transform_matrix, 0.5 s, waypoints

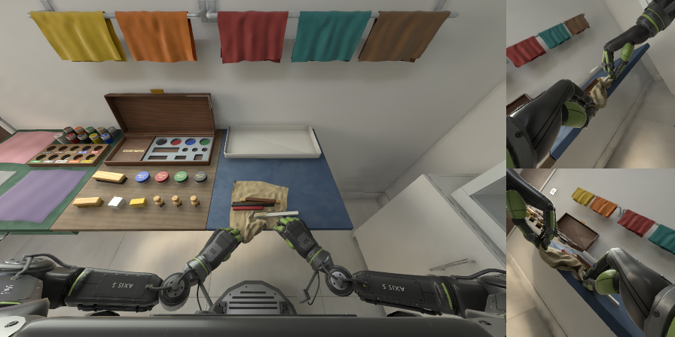R 331 -86 823, 57 42 -71, 57 42 70, 0, tips 15 40 126, 23 50 126, 3 51 126, -13 47 122, -27 49 110. L 290 50 815, 46 -36 -81, -63 50 -59, 0, tips 17 -49 121, 20 -59 126, 4 -50 124, -13 -48 122, -28 -50 110. Base. Head 0 49. Camera 99 0 1405, 66 0 -75, 0 -100 0
right matrix: -0.594 0.569 0.569 0.331 0.805 0.423 0.416 -0.086 -0.004 0.705 -0.709 0.823; gripper: 0.000; thumb: 0.015 0.040 0.126; index: 0.023 0.050 0.126; middle: 0.003 0.051 0.126; ring: -0.013 0.047 0.122; little: -0.027 0.049 0.110
left matrix: -0.621 -0.633 0.462 0.290 -0.784 0.504 -0.363 0.050 -0.003 -0.588 -0.809 0.815; gripper: 0.000; thumb: 0.017 -0.049 0.121; index: 0.020 -0.059 0.126; middle: 0.004 -0.050 0.124; ring: -0.013 -0.048 0.122; little: -0.028 -0.050 0.110
base: 0.000 0.000 0.000
head: 0.002 0.850

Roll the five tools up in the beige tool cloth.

right matrix: -0.593 0.570 0.568 0.321 0.805 0.423 0.417 -0.108 -0.003 0.704 -0.710 0.819; thumb: 0.017 0.062 0.117; index: 0.020 0.039 0.121; middle: 0.004 0.044 0.123; little: -0.028 0.049 0.109
left matrix: -0.621 -0.633 0.462 0.286 -0.783 0.504 -0.363 0.049 -0.003 -0.587 -0.809 0.815; thumb: 0.020 -0.070 0.108; index: 0.020 -0.037 0.117; middle: 0.005 -0.043 0.120; little: -0.027 -0.051 0.110
